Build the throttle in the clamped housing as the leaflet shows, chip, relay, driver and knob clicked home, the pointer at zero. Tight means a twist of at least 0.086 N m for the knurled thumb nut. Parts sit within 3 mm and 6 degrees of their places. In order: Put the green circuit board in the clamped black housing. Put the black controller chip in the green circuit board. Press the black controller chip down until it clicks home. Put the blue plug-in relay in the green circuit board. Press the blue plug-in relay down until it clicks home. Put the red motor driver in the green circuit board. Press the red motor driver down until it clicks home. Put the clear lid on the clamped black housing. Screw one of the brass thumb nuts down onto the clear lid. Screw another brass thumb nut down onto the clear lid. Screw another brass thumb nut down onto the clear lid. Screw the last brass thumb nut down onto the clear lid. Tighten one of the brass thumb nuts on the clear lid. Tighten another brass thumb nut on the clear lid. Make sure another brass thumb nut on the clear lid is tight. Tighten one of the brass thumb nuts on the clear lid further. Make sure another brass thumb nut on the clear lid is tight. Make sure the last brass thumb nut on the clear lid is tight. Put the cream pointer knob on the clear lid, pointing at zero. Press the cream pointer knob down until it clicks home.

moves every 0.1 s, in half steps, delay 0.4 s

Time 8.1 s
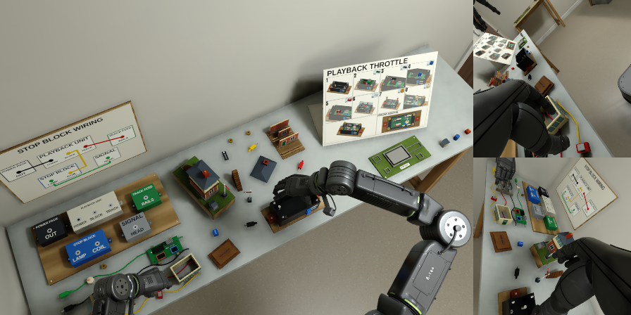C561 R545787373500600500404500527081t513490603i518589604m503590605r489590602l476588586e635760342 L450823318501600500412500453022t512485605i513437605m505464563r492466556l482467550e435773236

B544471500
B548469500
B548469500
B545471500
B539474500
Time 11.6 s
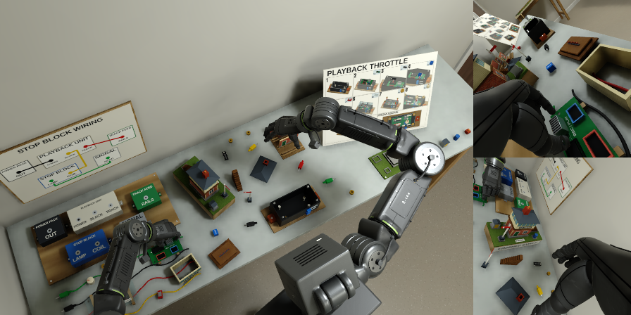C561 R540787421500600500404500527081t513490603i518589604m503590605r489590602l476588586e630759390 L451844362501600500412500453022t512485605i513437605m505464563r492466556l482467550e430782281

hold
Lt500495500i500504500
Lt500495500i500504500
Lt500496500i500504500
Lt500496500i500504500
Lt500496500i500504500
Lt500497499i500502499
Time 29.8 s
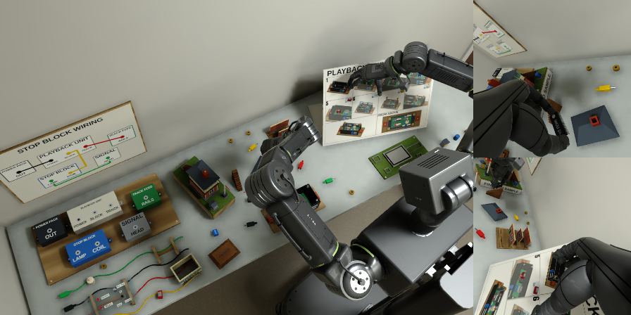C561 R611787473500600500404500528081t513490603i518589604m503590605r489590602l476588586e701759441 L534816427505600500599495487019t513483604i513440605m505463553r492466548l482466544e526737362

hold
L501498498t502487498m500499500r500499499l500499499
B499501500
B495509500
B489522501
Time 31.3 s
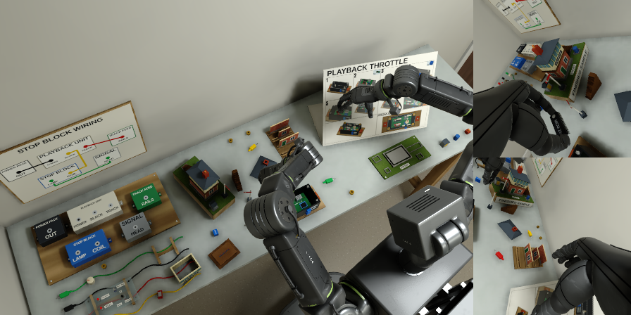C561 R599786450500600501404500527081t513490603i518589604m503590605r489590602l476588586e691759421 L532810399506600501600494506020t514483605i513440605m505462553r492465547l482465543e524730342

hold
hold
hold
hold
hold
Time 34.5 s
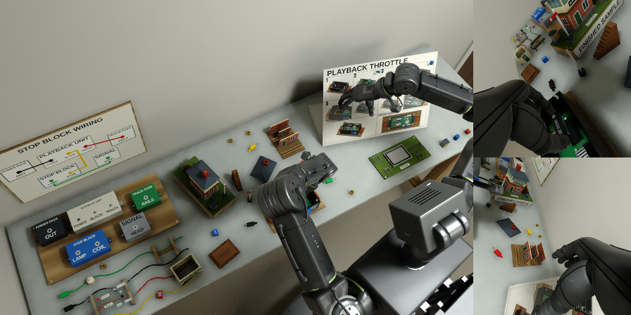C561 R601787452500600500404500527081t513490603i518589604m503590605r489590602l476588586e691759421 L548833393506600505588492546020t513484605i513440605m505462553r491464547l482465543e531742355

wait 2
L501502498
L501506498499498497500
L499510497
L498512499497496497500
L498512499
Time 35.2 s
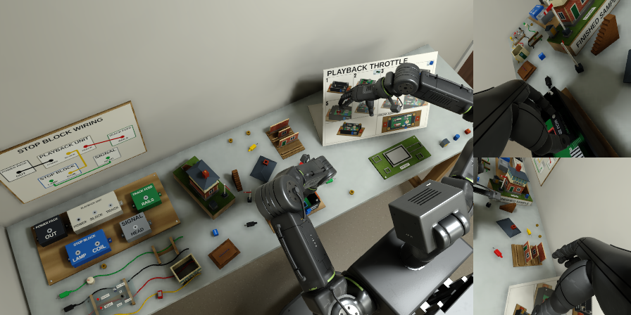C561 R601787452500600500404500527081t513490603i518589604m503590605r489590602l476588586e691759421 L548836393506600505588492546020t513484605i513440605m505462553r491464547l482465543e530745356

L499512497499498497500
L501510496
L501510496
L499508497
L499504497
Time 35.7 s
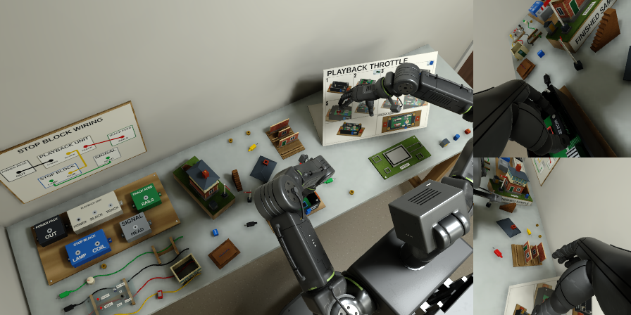C561 R601787452500600500404500527081t513490603i518589604m503590605r489590602l476588586e691759421 L548838393508600504587491548020t513484605i513440605m505462553r491464547l482465543e530747356

hold
hold
Lt501491498i501509498
Lt500497500i500503500
Lt500501500i500499500
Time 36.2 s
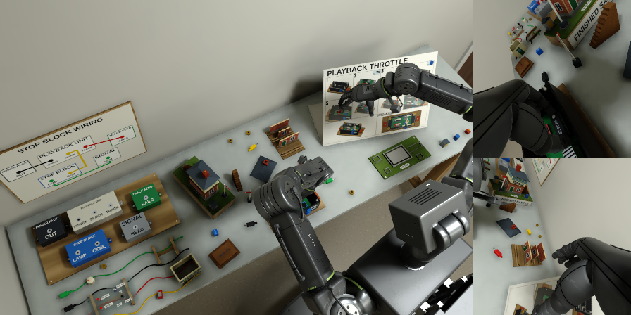C561 R601787452500600500404500527081t513490603i518589604m503590605r489590602l476588586e691759421 L548840393509600504587491548020t513484605i513440605m505462553r491464547l482465543e529748357

Lt500501500i500498500
Lt500501500i500498500
Lt500502500i500497500
Lt500504500i500496500
Li500496500
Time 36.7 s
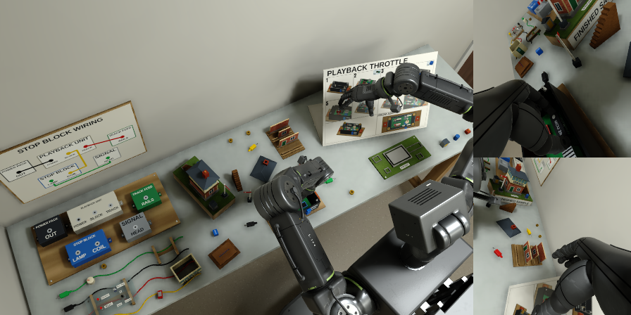C561 R601787452500600500404500527081t513490603i518589604m503590605r489590602l476588586e691759421 L548840393508600503587491548022t513485605i513440605m505462553r491464547l482465543e530748357

Lt500505499i500496500
L501500498
Lt500505500
L499500497t500506500
hold
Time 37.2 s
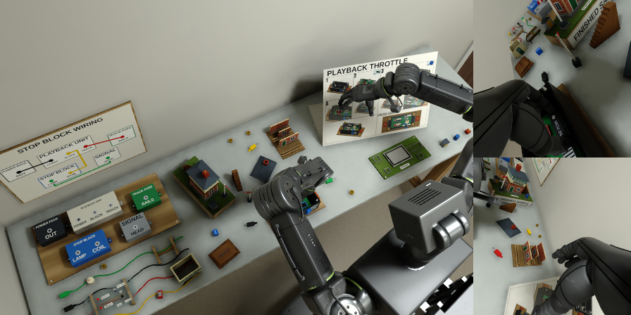C561 R601787452500600500404500527081t513490603i518589604m503590605r489590602l476588586e691759421 L548840393509600504587491548025t513487605i513436605m505462553r491464547l482465543e529748357

L499500497t501506500
hold
Lt501506500
hold
Li501499501
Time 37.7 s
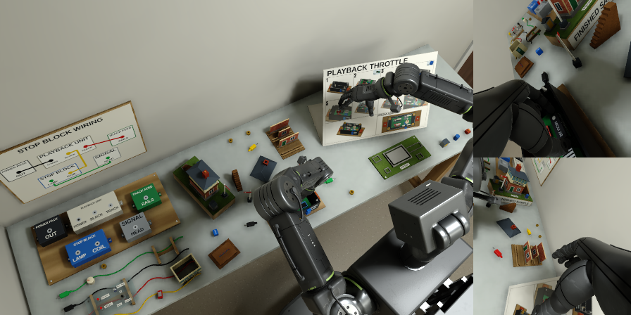C561 R601787452500600500404500527081t513490603i518589604m503590605r489590602l476588586e691759421 L548840393509600504587491548027t513488604i513434605m505462553r491464547l482465543e529748357

hold
hold
L501496498t500506501
L501490498
L501486498i500500499
L503484499t499501500i499500500m500502510r501502508l501502507
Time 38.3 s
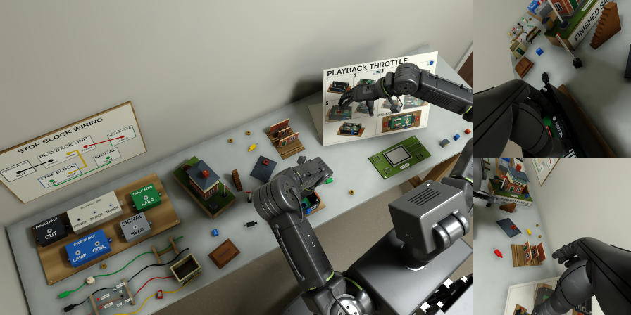C561 R601787452500600500404500527081t513490603i518589604m503590605r489590602l476588586e691759421 L548840393508600504587491548028t513489604i513434605m505462553r491464547l482465543e529748357

L510488501499500504500t500492499i500510499m500502509e522490509
L517494506497500510500t501473494i502528493m500501505r500501504l500501504e546488519
L524498510494500513500t504458484i506543481m500500498r500499498l500499499e565490528
L529498514496500513500r500500498l501500498e568494529
L526498511t502481491i506532483m500500497r500500498l501499498e550496521
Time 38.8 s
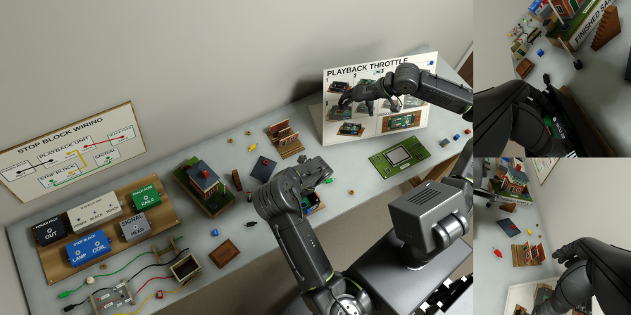C561 R600787452500600500404500527081t513490603i518589604m503590605r489590602l476588586e691759421 L548839393508600504587491548031t513491605i513433605m505462553r491464547l482465543e529747356

L522500509t500496499i506536479m500500497r500500498l500500498
Lt499502502r500500498l500500498
L518502508501500498500t500501501i507537478m500500497r500500498l500500498
Li506538478r500500498
Lt500499500r500499498l500499498
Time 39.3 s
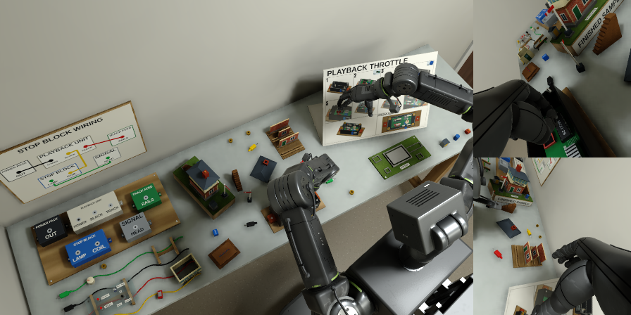C561 R599786452500600500404500527081t513490603i518589604m503590605r489590602l476588586e691759421 L549837394500600500587500549000t516450591i513443604m505464558r492466552l483467547e539745360

Lm500499498
hold
Lm500499499r499499499l500499499
hold
hold
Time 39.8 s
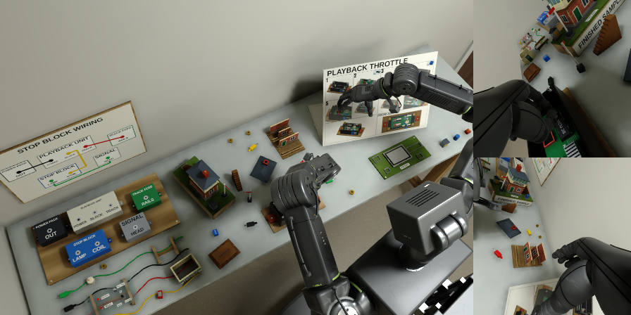C561 R600786452500600500404500527081t513490603i518589604m503590605r489590602l476588586e691759421 L550837394499600499587501549000t516451593i513441605m505464554r492465548l482466544e541744361

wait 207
L516504508
L515506507
L515508507
L515510507
L515508505
hold
hold
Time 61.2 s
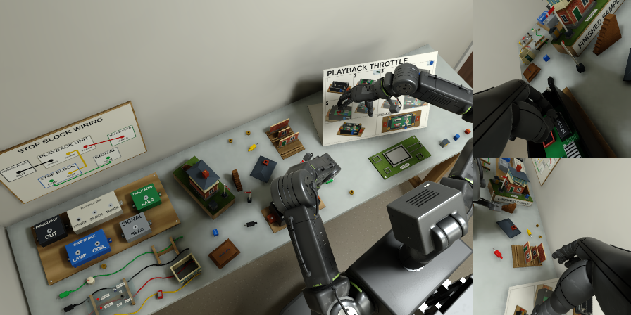C561 R600786452500600500404500527081t513490603i518589604m503590605r489590602l476588586e691759421 L550838394499600499587501549000t516450593i513441605m505462553r491464547l482465542e541744361

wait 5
L513502506t500502501i506537480l500500501
L510502503t498512506i503525491m500501503r500501503l500500502
Lt497525510i500507499m500502506l501502505
L508500502t497528510i500499501m500500506r500502506l501502504
L506498500m500500505
L503496499m500499504r500500504l500500501
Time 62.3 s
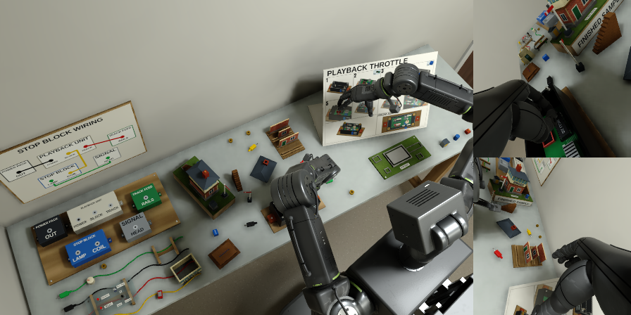C561 R600786452500600500404500527081t513490603i518589604m503590605r489590602l476588586e691759421 L550838394499600499587501549000t516450593i513441605m505462553r491464547l482465543e540745361

L499496497t500505500r500500502l500500501
Lt500505500i501505499r500500502l500500501
Lt500505500i501506499l500500501
Lt500505500l500500501
Ll500500501
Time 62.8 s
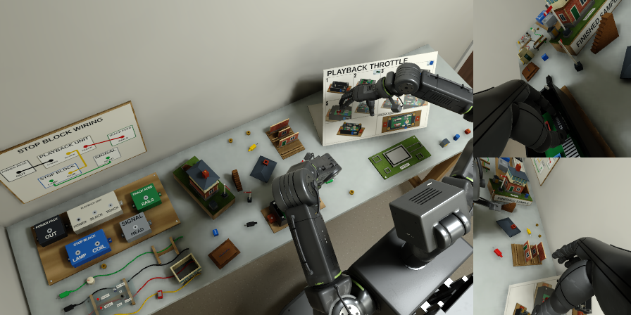C561 R601787453500600500404500527081t513490603i518589604m503590605r489590602l476588586e691759421 L551838395500600500587500548014t513477604i512437606m505464561r491466554l482467547e540745361

Li500506499
L501498496t500504501
L496498494t500504501i500506499l501500501
L494496494t500504501i500506499
L494494494i500506499
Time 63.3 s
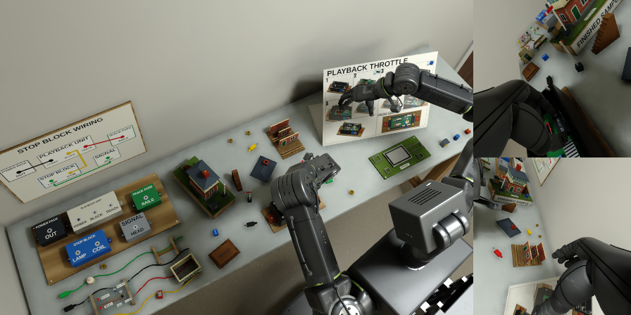C561 R601787452500600500404500527081t513490603i518589604m503590605r489590602l476588586e691759421 L550838395500600500587500549016t513480604i513438606m505463562r491466556l482467549e540744360

Lt500501500
Lt500498500i500500501
Li500496501
L499498497
hold
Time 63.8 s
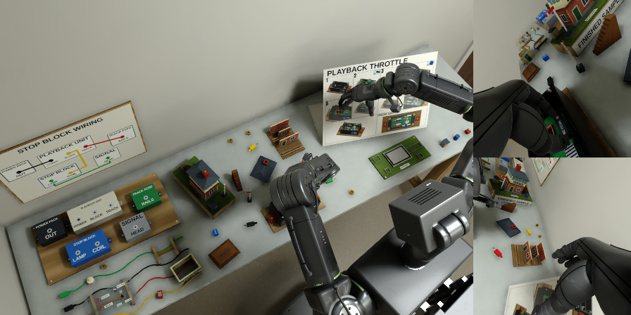C561 R601787452500600500404500527081t513490603i518589604m503590605r489590602l476588586e691759421 L549837394500600500587500549017t513484605i513444605m505463562r491466556l482467550e539744360

hold
L499498497500514500500t500496500i500504500e492504498
L501498496500530500500t500494500i500506500e485506495
L503500497500542500500t500496500i500503500e479506493
L506500496500546500500t501487496i502513496m500500499r500500499l500500499e481506494
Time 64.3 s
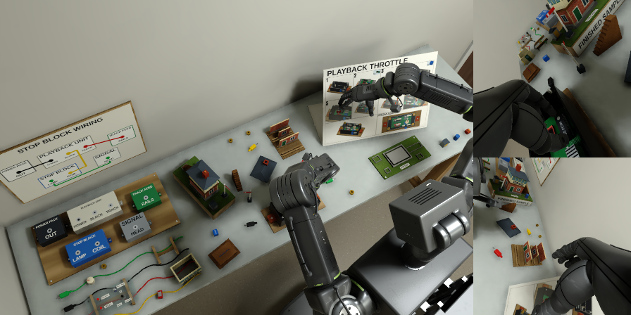C561 R601787452500600500404500527081t513490603i518589604m503590605r489590602l476588586e691759421 L549837394500600500587500549017t513482605i513441606m505463562r491466556l482467550e539743359

L510502495500546500500t500498500i500501500m500501500l500501500e481506494
L512502496500546500500e481506494
L514502496502546501500m500500501e481506494
L514502496502542501500e481508494
L510500495500530500500e488510498
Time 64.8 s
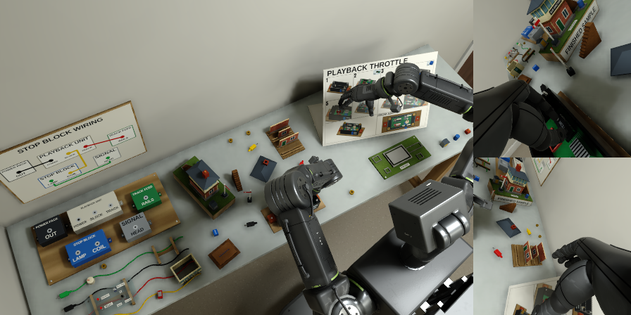C561 R601787452500600500404500527081t513490603i518589604m503590605r489590602l476588586e691759421 L550837394500600500596500527002t513472603i514451604m506463562r491466555l482467550e536744358

L508500496500516500500
hold
hold
hold
L499498497
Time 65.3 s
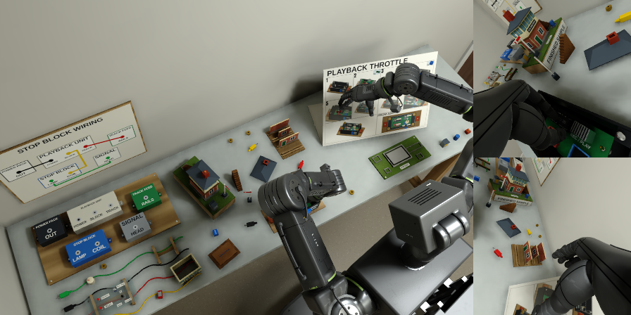C561 R601787452500600500404500527081t513490603i518589604m503590605r489590602l476588586e691759421 L552837393500600500600500499007t513475605i513447606m506463563r491466555l482468550e532745357

L499502497
L497508497
L499514497
L499516497
L499518497
L501522498501500498500
L501526498e494526506
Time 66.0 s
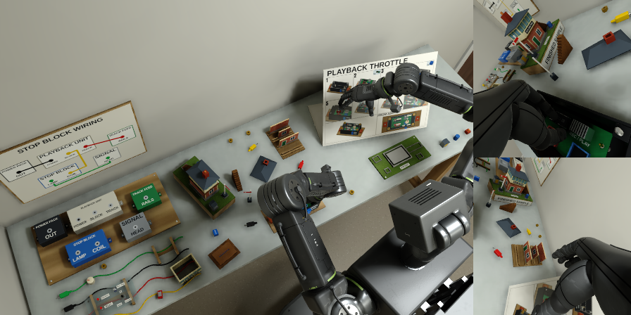C561 R601787452500600500404500527081t513490603i518589604m503590605r489590602l476588586e691759421 L553838394500600500600500497007t513475605i513447606m506463563r491466555l482468550e532746357

L501528498
L503528499i499497501
L503528499i499496502
Li499495502
hold
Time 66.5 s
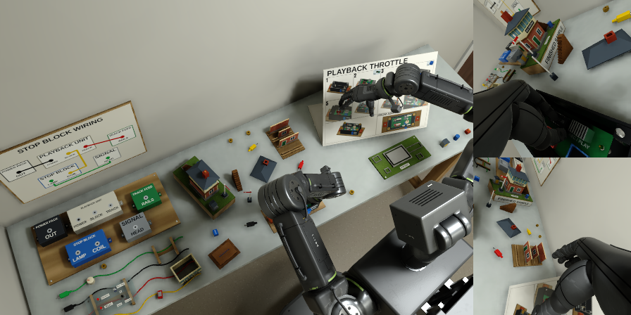C561 R601787452500600500404500527081t513490603i518589604m503590605r489590602l476588586e691759422 L552839393499600501600501497006t513475605i513448605m506463563r491466555l482468550e532747358

Li499494503
Li499494503
Li499493503
Ri499500500m500494500r500499500
Ri498500500m500472495r500483501l501493503 Li499492503
Ri496500500m501453477r501456489l503469505
Ri496500500m502458464r502448464l506449488 Li499491503
Rm502478468r502466456l505456464 Li499491502
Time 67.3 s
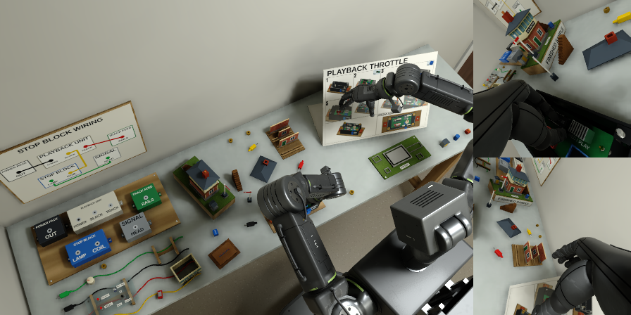C561 R601787452500600500404500527081t513490603i518589604m503590605r489590602l476588586e691759422 L552839393498600501600502497006t513475605i513449605m506463563r491466555l482468550e531748358

Rm501494482r501488470l504479461
Rm500498493r501499489l500498478 Li499490501
Rm500499495r500500498l500501493
Rm500500497r500501496l500500498 L501526498
L501496498i499490502e499490496
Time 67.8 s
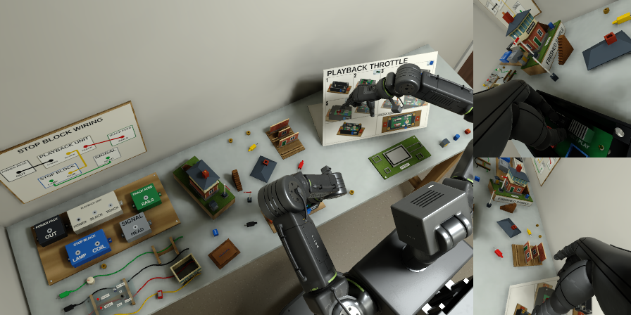C561 R601786452500600500404500527062t513490603i513589604m505539576r491537578l480542583e691759422 L552839394498600501600502497006t513475605i513449606m506463563r491466555l482468550e531748358

Rr500500498l500500499 L495464496497502495500e497464482
L478438491499506496500i499490502e483444463
L456422479499512497500i500501500e476422444
L425430465501524498500i501507499e462418424
L399444456498536499500e435432403
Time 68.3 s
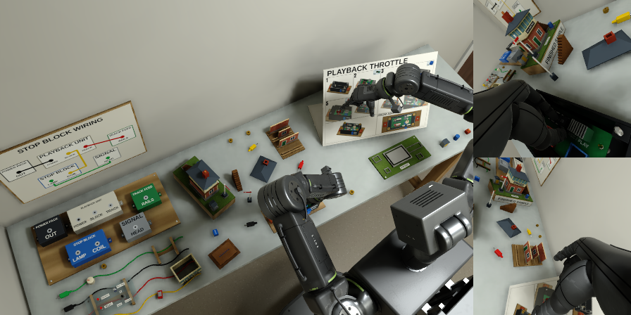C561 R601786452500600500404500527060t513489603i513588604m505537563r492534557l482533551e691759422 L552839394498600501600502497007t513475605i513447605m506463563r491466555l482468550e531747358

L375458451498546499500i500505499e405458378
L364466447498554499500e395476358
L361470444498560499500e382504333
L361470442498562499500e376544308
L363472443498562499500e386580296
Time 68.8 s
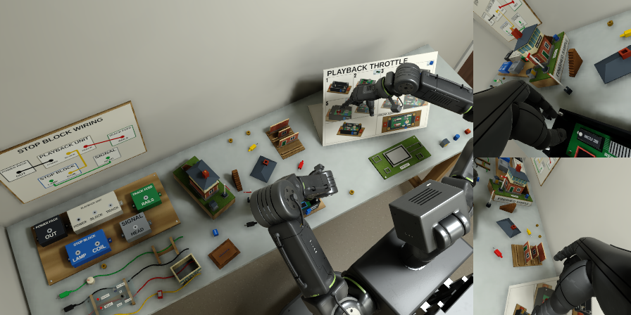C561 R601786452500600500404500527060t513489603i513588604m505537563r492533556l482533550e691759421 L541826390500600500599500485009t513475605i513444606m506463563r491466555l482468550e525733345

L365472443500558500500e414600301
L374476448499548502500e443600326
L389478453499540502500e468592359
L407482461499530502500e485574398
L428486470499522502500e493556430
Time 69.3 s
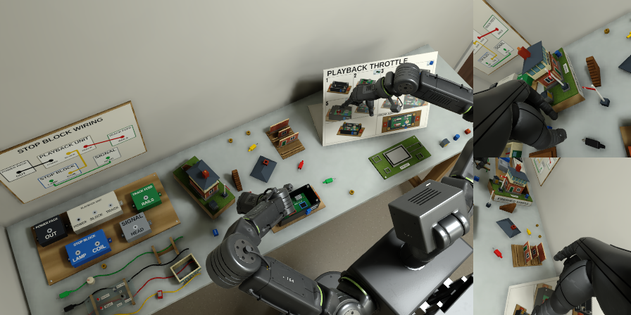C561 R601787452500600500404500527060t513489603i513588604m505537563r492533556l482533550e691759421 L512819379502600498584497445008t513475605i513446606m506463563r491466555l482468550e500736309

L454490481e498534461
hold
hold
hold
hold
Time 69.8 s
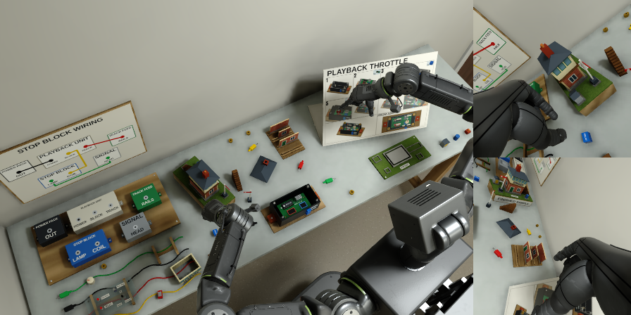C561 R600786452500600500404500527060t513489603i513588604m505537563r492533556l482533550e691759421 L491815371502600497566497425008t513475605i513446606m506463563r491466555l482468550e492753280

hold
hold
L503500499
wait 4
B496507500
B489519500
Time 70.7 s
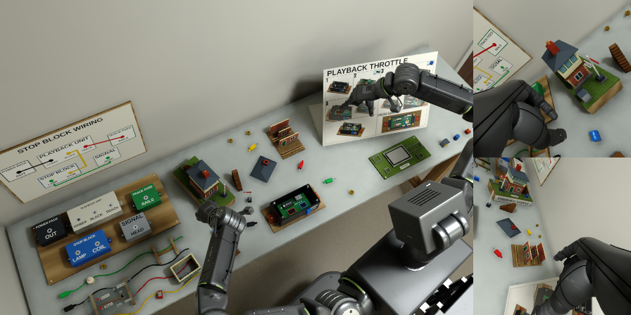C561 R600787452500600500404500527060t513489603i513588604m505537563r492533556l482533550e691759421 L487814369501600497563497423008t513475605i513446606m506463563r491466555l482468550e492755278

L499500491 B482531500
B476541500
B472547500
B471550500
B472548500
B475543500
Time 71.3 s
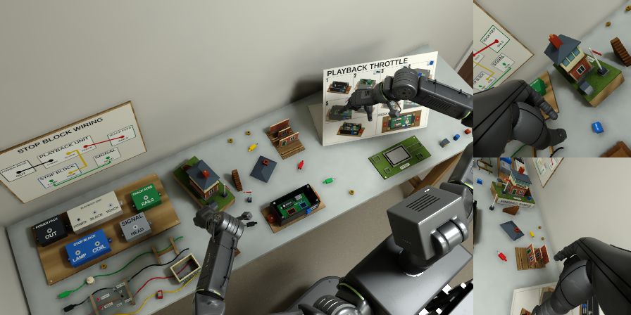C561 R598787446500600499404500527060t513489603i513588604m505537563r492533556l482533550e688759413 L485814363501600497563497422008t513475605i513446606m506463563r491466555l482468550e489756269

B480535500
B487524500
L505498504 B494511500
hold
hold
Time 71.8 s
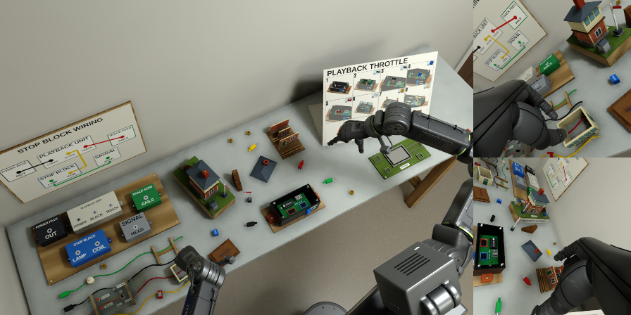C561 R587786415500600500404500527060t513489603i513588604m505537563r492533556l482533550e678759385 L473814333501600497563497422008t513475605i513446606m506463563r491466555l482468550e479756242

hold
hold
hold
hold
hold
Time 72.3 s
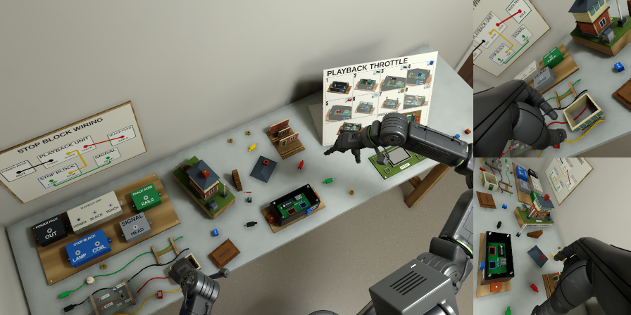C561 R584787410500600500404500527060t513489603i513588604m505537563r492533556l482533550e675759379 L471814327501600497563497422008t513475605i513446606m506463563r491466555l482468550e476755236

hold
R484508491500504500500t500504501i500496501
R464516482500508500500t500510501i500490501
R440528472497512501500t500512501i500488500
R421536466497518501500t500513500i500491499
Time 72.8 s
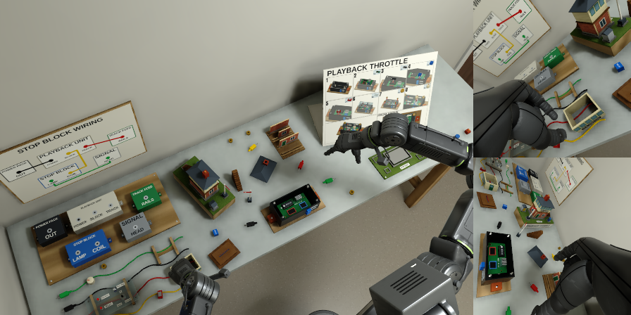C561 R584787409500600500404500527060t513489603i513588604m505537563r492533556l482533550e675759379 L471814326501600497563497423008t513475605i513446606m506463563r491466555l482468550e476756235

R400546457497524501500t500512500i500491499
R386554450497532503500t500512500i500488500e403452533
R374560442494536504500t500505500i500495500e382448533
R368562440494542504500t501520497i502481497m500500498r500500498l500500499e360452530
R364564439494544506500t500501500i500497500m501500500r500500499l501500500e341464524
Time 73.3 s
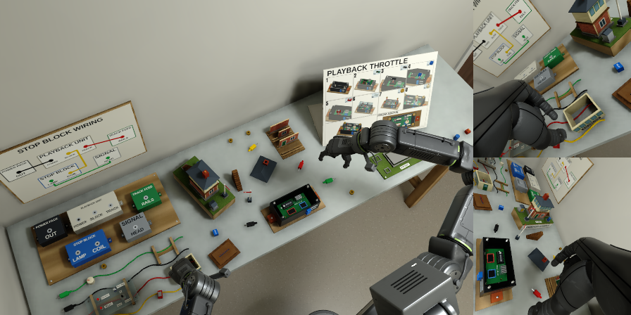C561 R576791406500600499406500533040t513502605i513574605m505537563r492533556l482533550e670756381 L471814326501600497563497423008t513475605i513446606m506463563r491466555l482468550e476756235

R362566438496546507500t499501500m500500501l500500501e329478515
R362566438496546507500t499496501m500500501r500500501l500500501e320492504
R362566438496548507500i499502500e318506491
R362564438497548510500e318526478
R364564439497546510500e323538463
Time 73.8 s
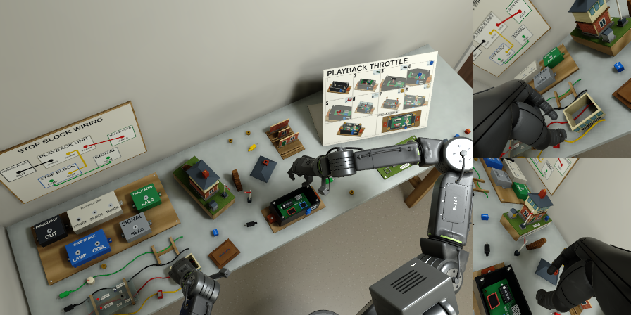C561 R550803395498600496418501557013t513521604i514556604m505537562r492533555l482533550e645747388 L471814326501600497563497423008t513475605i513446606m506463563r491466555l482468550e476756235

R370562441498542508500e335544450
R377558445498536508500
R392552450500530506500
R409544457500524506500
R427534466501518504500
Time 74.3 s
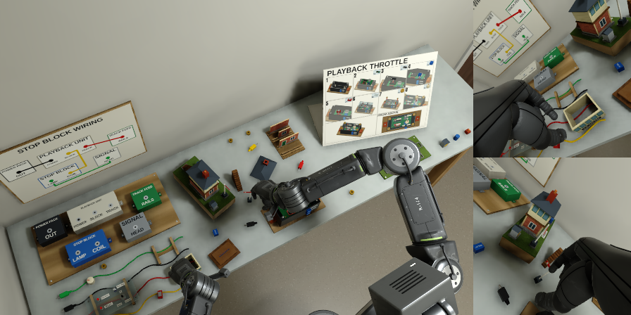C561 R520817383493600494441501581020t512517605i513562605m505537563r492533556l482533550e607748386 L471814326501600497563497423008t513475605i513446606m506463563r491466555l482468550e476755235

R445524476501514504500
R469514486
hold
hold
R502500501
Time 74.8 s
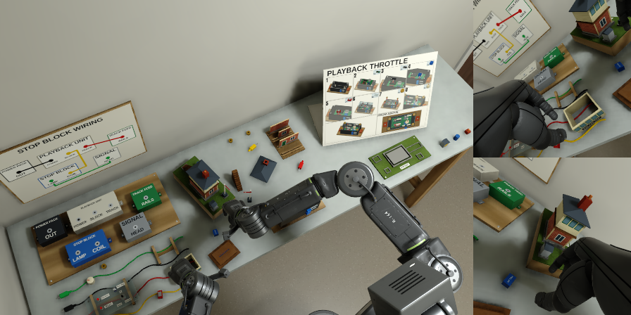C561 R497828373488599494460500591020t512517605i512562605m505537563r492533556l482533550e581758375 L471814326501600497563497423008t513475605i513446606m506463563r491466555l482468550e476755235

hold
hold
R494512498
R484528497e487544494
R478546497e484572492
